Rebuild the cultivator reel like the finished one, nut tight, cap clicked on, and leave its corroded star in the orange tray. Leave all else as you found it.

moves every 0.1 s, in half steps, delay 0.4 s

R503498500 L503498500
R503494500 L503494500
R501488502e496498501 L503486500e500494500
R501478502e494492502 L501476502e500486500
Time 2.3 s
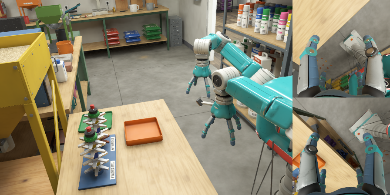C527 R557631524500600501526501403126t500427623i572500623m500572623r428500623e594591585 L559633440499600501474499597126t500573623i573500623m500427623r427500623e596592379

R503468500e494482502 L501468502e501476502
R503460500e496472501 L503462500e501470502
R503454500e496466501 L503454500e504462502
R503446500e494464499 L503446500e505458504
R500446500e494464499 L503446500e503458505
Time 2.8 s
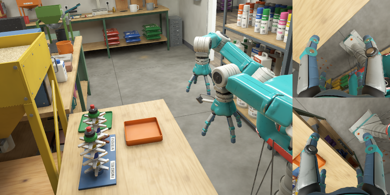C527 R557628524501600501526500403126t500427623i572500623m500572623r428500623e593590585 L559630440499600501474499597126t500573623i573500623m500427623r427500623e597590379

R500452500e497464500 L500452500e502460503
R503458500e498464501 L500458500e503462500
R503458500e498464501 L502458499e503462500
R502456499e497464500 L503456500e503460500
R502458499e497464500 L501458502e501462502
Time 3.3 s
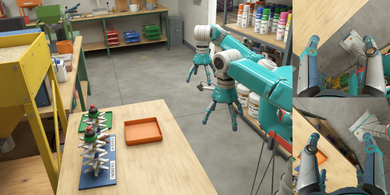C527 R557615524501600501526500403126t500427623i572500623m500572623r428500623e592581585 L559617440500600501474499597126t500573623i573500623m500427623r427500623e597580380

R501456502e497464500 L501456502e501462502
R501454502e497464500 L500454500e501460502
R503456500e497464500 L502456499e503460500
R503458500e497466500 L503460500e502462499
R501458502e497466500 L503458500e500462500
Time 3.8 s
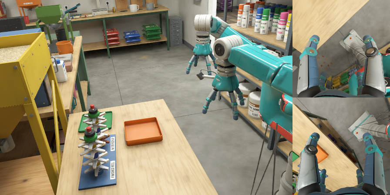C527 R557604524501600500526500403126t500427623i572500623m500572623r428500623e591571585 L559606440500600501474499597126t500573623i573500623m500427623r427500623e598569381

R500454500e497464500 L501454502e501460502
R502456499e497464500 L501456502e500462500
R503458500e497464500 L503458500e500462500
R501458502e497464500 L502458499e502460499
R500458500e494466499 L502458499e500460500
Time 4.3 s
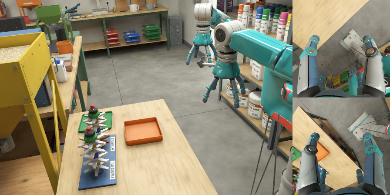C527 R557593524501600500526500403126t500427623i572500623m500572623r428500623e590562585 L559595440500600501474499597126t500573623i573500623m500427623r427500623e599558381

R502456499e494464499 L502454499e500460500
R503456500e496464501 L501456502e500460500
R503452500e494464499 L501454502e500460500
R503452500e494464499 L503452500e500458500
R503456500e494466499 L502456499e500460500
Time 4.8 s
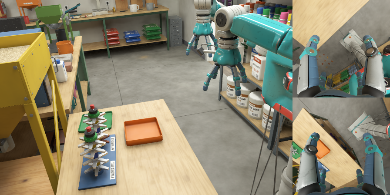C527 R557582524501600500526500403126t500427623i572500623m500572623r428500623e589552585 L559584440500600501474499597126t500573623i573500623m500427623r427500623e599548381

R503462500e493470500 L502462499e499464498
R500470500e494474502 L501470502e498468497
R500480500e493484500 L501478502e499480498
R503488500e494498499
R503494500
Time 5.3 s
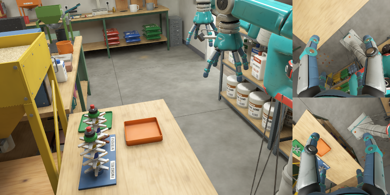C527 R557570524501600500526500403126t500427623i572500623m500572623r428500623e588542585 L559572440500600500474499597126t500573623i573500623m500427623r427500623e599536381

hold
hold
hold
B501500503
B502500509
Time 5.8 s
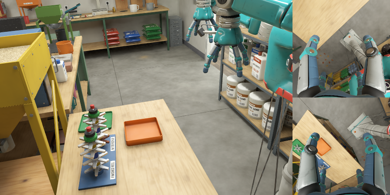C527 R557567524501600500526500403126t500427623i572500623m500572623r428500623e587539585 L559569440500600501474499597126t500573623i573500623m500427623r427500623e598532381

B503500518
B505501527
L504496499 B507501534
B508503540
R496498498 L498498497 B510504547
B512505552
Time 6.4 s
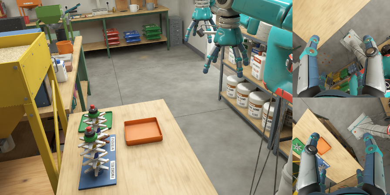C527 R555567522501600500528500404126t500427623i572500623m500572623r428500623e583539583 L558569438500600500472499596126t500573623i573500623m500427623r427500623e599532380

B513506555
R500498497 B513508556
B514510558
B516513561
B518515562
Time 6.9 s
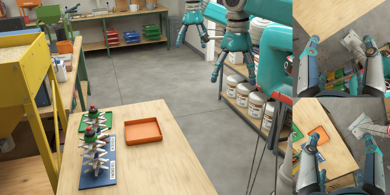C527 R541567502500600500544500410126t500427623i572500623m500572623r428500623e558539567 L559569420499600500456499590126t500573623i573500623m500427623r427500623e609532370

B519516562
L502498499 B520518562
B521521562
B521523562
B520525562
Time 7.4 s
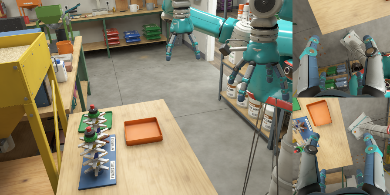C527 R526567466500600500567500426126t500427623i572500623m500572623r428500623e524539534 L566569393499600500433499574126t500573623i573500623m500427623r427500623e628532358

B519527560
B519530556
B518532553
B517534549
B515536545
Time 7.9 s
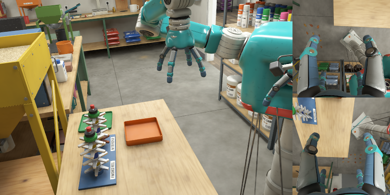C527 R520567423500600501587500450126t500427623i572500623m500572623r428500623e498539486 L581569365499600500413499550126t500573623i573500623m500427623r427500623e651532351

B514538539
B512540533
R501498502 B510542526
B508544520
B506545512
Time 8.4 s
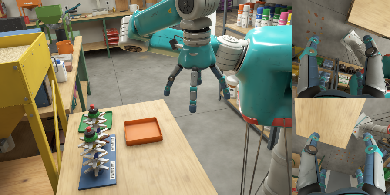C527 R526567383500600501597500475126t500427623i572500623m500572623r428500623e487539438 L600569344499600500403499525126t500573623i573500623m500427623r427500623e671532349

B504547504
R499496506 B502548496
L499496506 B500549489
B495549487
B486549498
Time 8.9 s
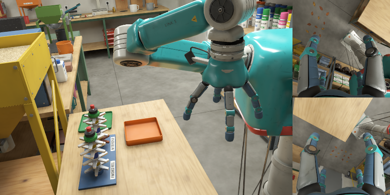C527 R534567359500600501600500492126t500427623i572500623m500572623r428500623e487539407 L614569333499600500400499508126t500573623i573500623m500427623r427500623e683532350

R497496510498500501500 B473545538
R505496507 L505494507 B462542567
R510496500 L510496503 B453542579
B446542588
R497498502 L498496504 B440542594
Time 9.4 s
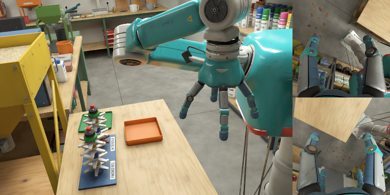C527 R532567363500600501599500488126t500427623i572500623m500572623r428500623e486539413 L610569333500600500401500512126t500573623i573500623m500427623r427500623e680532348

B436543598
B435544601
B437545600
R500498500 B441546597
B447548589
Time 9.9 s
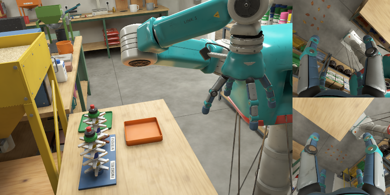C527 R546567368499600500600501508126t500427623i572500623m500572623r428500623e492539408 L629569355499600500400499492126t500573623i573500623m500427623r427500623e695532382

B457549578
B468551566
R499500496 B481552554
R498500497 L499500496 B493552539
L499500496 B495552524
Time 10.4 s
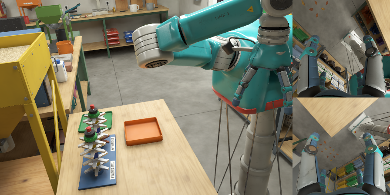C527 R564567379499600500595501532126t500427623i572500623m500572623r428500623e501539404 L647568386499600499405499468126t500573623i573500623m500427623r427500623e704532429

B487552503
R493496507 L493496507 B476552489
L487490519 B465550480
R491492519 B456548472
L501496504 B449545463
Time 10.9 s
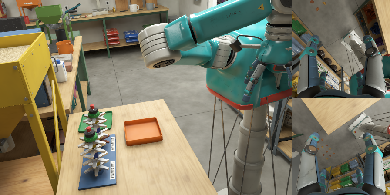C527 R568567384499600500592501539126t500427623i572500623m500572623r428500623e504539405 L651569397499600500408499461126t500573623i573500623m500427623r427500623e704532445

B444544454
R498500497 L498500497 B439543446
L497496507 B437540447
B438535451
B441531452
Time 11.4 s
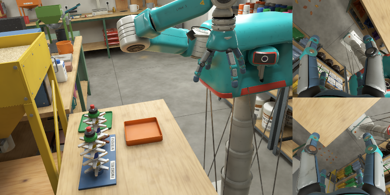C527 R544566418499600500597501523126t500427623i572500623m500572623r428500623e484539448 L628568417499600499403499477126t500573623i573500623m500427623r427500623e688532453

B444531453
B450530459
B457527470
B465524482
B474523492
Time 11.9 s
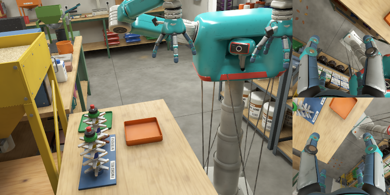C527 R518566474499600500600501497126t500427623i572500623m500572623r428500623e468539519 L599568451499600499400499504126t500573623i573500623m500427623r427500623e666532470

R497500492 B484523505
L503498498
hold
hold
hold
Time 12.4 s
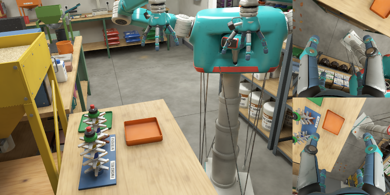C527 R509567510499600500598501480126t500427623i572500623m500572623r428500623e468539563 L584569474499600500402500520126t500573623i573500623m500427623r427500623e655532482

hold
R503496505
hold
hold
hold
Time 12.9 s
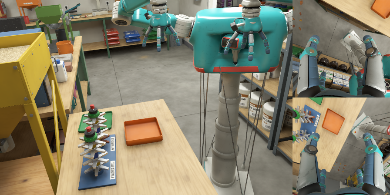C527 R510567507499600501598501483126t500427623i572500623m500572623r428500623e468539560 L587569473499600500402499518126t500573623i573500623m500427623r427500623e657532484

R492502503500512500500t500502500i499500500m500499500r501500500 B500500500
R483506500500524500500t500510500i490500500m500490500r510500500
R467512492500538500500t500512500i488500500m500488500r512500500
R459516495500550500500t500510499i489500499m500489499r511500499
R457518499499554498500t500507499i490500499m500490499r510500499
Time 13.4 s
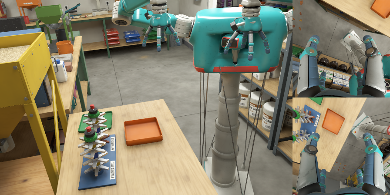C527 R510567507499600501598501483126t500427623i572500623m500572623r428500623e468539560 L587569473499600500402499518126t500573623i573500623m500427623r427500623e657532484

R455518495499556498500t500506500i489500500m500489500r511500500
R454520491500558500500t500505500i488500500m500488500r512500500
R453522489500558500500t500506500i488500500m500488500r512500500
R453520492498558501500t500507500i488500500m500488500r512500500
R455518495498558501500t500508500i488500500m500488500r512500500
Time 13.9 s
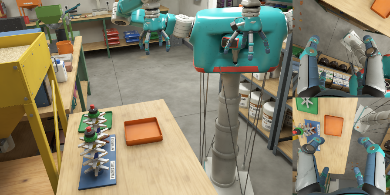C527 R502571506500600501585500448103t500441623i558500623m500558623r442500623e466540565 L587569474499600500402499518126t500573623i573500623m500427623r427500623e657532483

R455518495500558500500t500509500i488500500m500488500r512500500
R454520491500558500500t500509500i488500500m500488500r512500500
R454520491500556500500t500511500i488500500m500488500r512500500
R455520492500556500500t500512500i489500500m500489500r511500500
R454518494500558500500t500512500i495500500m500495500r505500500
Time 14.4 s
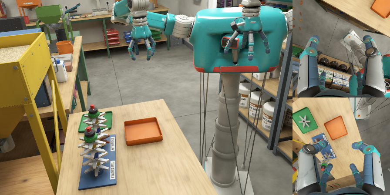C527 R489577503500600500546500411076t500451623i541500623m500541623r459500623e465541570 L587569474499600500402499518126t500573623i573500623m500427623r427500623e657532484

R454520494500558500500t500512500i496500500m500496500r504500500
R455520492500556500500t500504499i492500498m500492498r508500498
R454520491498556501500t500514494i475500488m500475488r525500488
R454520491498558501500t500502500i497500499m500497499r503500499e500500497
R455520492500558500500t500512496i488500494m500488494r512500494
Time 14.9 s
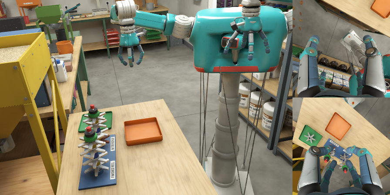C527 R477583501501600501493501400043t500468623i525500623m500525623r475500623e465543571 L587569474499600500402499518126t500573623i573500623m500427623r427500623e657532484

R455518492500558500500t500497503i513500505m500513505r487500505
R455520492500556500500
R453520492500558500500
R454520494500558500500
R455518492500558500500i502500501m500502501r498500501
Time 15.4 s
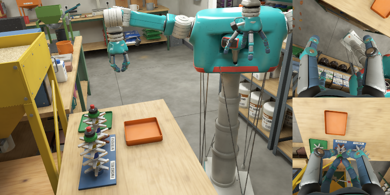C527 R464589498500600500443500418018t500480621i512500619m500512619r488500619e465544571 L587569474499600500402499518126t500573623i573500623m500427623r427500623e657532484

R455518492498556501500
R454520491498556501500
R453520492500558500500
R454520494500558500500
R455520492500556500500
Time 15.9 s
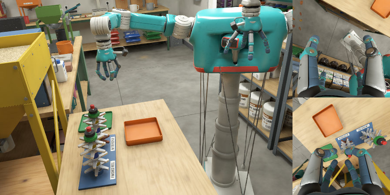C527 R452595496501600500409501459032t500477623i522500623m500522623r478500623e464547567 L587569474499600500402499518126t500573623i573500623m500427623r427500623e657532484

R458518493500554500500
R461516493500550500500
R469512495500540500500
R479508498500526500500
R490502500498514501500
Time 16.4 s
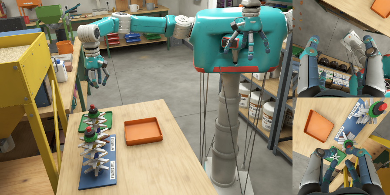C527 R439602493500600500401500512032t500477623i523500623m500523623r477500623e465551561 L587569474499600500402499518126t500573623i573500623m500427623r427500623e657532484

hold
hold
hold
hold
hold
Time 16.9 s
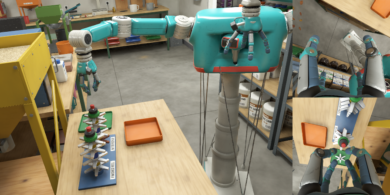C527 R432605492500600500410500543032t500477623i523500623m500523623r477500623e466554556 L587569474499600500402499518126t500573623i573500623m500427623r427500623e657532484

R500496503
R501494504
R501494504
hold
hold
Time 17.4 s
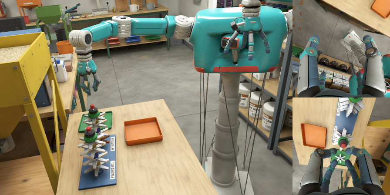C527 R432605491500600500410500543032t500477623i523500623m500523623r477500623e465554556 L587569474499600500402499518126t500573623i573500623m500427623r427500623e657532484

R497514502e499498496
R494532502
R491548501
R490558500
R492560499
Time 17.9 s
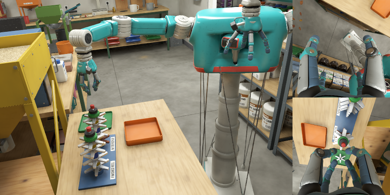C527 R432605492500600500410500543032t500477623i523500623m500523623r477500623e465553557 L587569474499600500402499518126t500573623i573500623m500427623r427500623e657532484

R496558501501500502500
R498546501
R500530503500500500500
R500514503
hold
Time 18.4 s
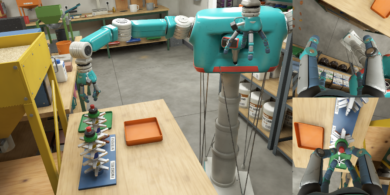C527 R429618492500600500410500543032t500477623i523500623m500523623r477500623e465558555 L587569474499600500402499518126t500573623i573500623m500427623r427500623e657532484

hold
Rt500504500i496500500m500496500r504500500
Rt500505500i495500500m500495500r505500500
Rt500505500i495500500m500495500r505500500
Rt500505500i495500500m500495500r505500500
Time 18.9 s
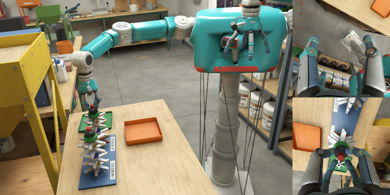C527 R429626492500600500410500543032t500477623i523500623m500523623r477500623e465562554 L587569474499600500402499518126t500573623i573500623m500427623r427500623e657532484

Rt500505500i495500500m500495500r505500500
Rt500505500i495500500m500495500r505500500
Rt500501500i495500500m500495500r505500500
Ri494500500m500494500
Rt500503499i497500499m500498499r503500499
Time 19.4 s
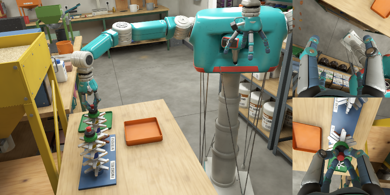C527 R429626492500600500410500543021t500483623i518500623m500518623r482500623e465562554 L587569474499600500402499518126t500573623i573500623m500427623r427500623e657532484

Rt500516492i480500488m500481488r520500488
Rt500527481i466500471m500467472r535500471
Rt500533472i459500457m500460458r541500457
Rt500531474i460500459m500461460r540500459
Ri461500460m500461461r540500460
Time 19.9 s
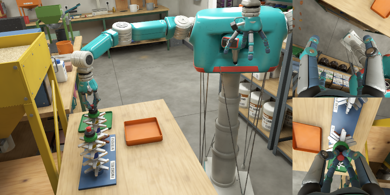C527 R429626492500600500410500543015t500484624i514500625m500513624r486500624e465562554 L587569474499600500402499518126t500573623i573500623m500427623r427500623e657532484

Rt500530475
hold
hold
R500486503
R500480503
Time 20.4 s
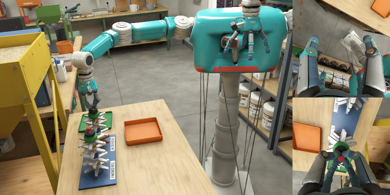C527 R429627492500600500410500543010t500488622i511500622m500511622r488500622e465562554 L587569474499600500402499518126t500573623i573500623m500427623r427500623e657532484

R500472503
R502478503
R501484502
R500484500
hold
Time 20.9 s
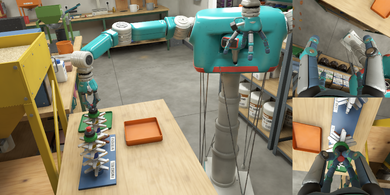C527 R429625492500600500410500543009t500488622i511500622m500511622r488500622e465561554 L587569473499600500402499518126t500573623i573500623m500427623r427500623e657532484

hold
hold
hold
hold
hold
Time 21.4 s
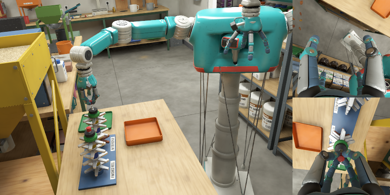C527 R429621492500600500410500543009t500488622i511500622m500511622r488500622e465560554 L587569474499600500402499518126t500573623i573500623m500427623r427500623e657532484

R522490504500498500500t500526481i465500469m500466470r535500469
R546482506500496500500t500521486i471499478m500471478r530499478
R573478512500494500500t500518489i475499482m500475483r526499482
R593482513500492500500t500516491i478499485m500478486r523499485
R599502511500490500500t500514492i480499487m500481488r521499487
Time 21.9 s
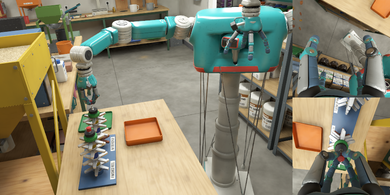C527 R429621492500600500410500543009t500488622i511500622m500511622r488500622e465560554 L587569474499600500402499518126t500573623i573500623m500427623r427500623e657532484

R599526511500490500500t500513493i481499489m500482490r519499489e497490520
R596546510500490500500i482499490m500484491r518499490e498498511
R590558510500490500500t500512494i483499490r517499490e498508501
R587566509502490499500i484499491m499485491r516499491
R587566509499492498500t500511494i484499491r516499491
